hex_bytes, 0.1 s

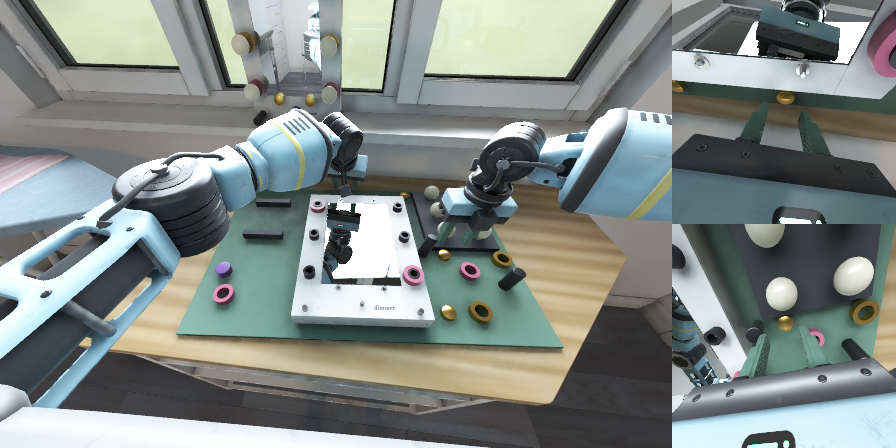R 259 382 309, -2 100 1, 100 2 -4, 42. L 29 401 525, 9 90 43, -98 0 21, 43. Base. Camera 460, 0 74 68, 100 0 0

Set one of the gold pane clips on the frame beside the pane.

7FF80080980F80E7EA9C18008008008008008009CB800800800
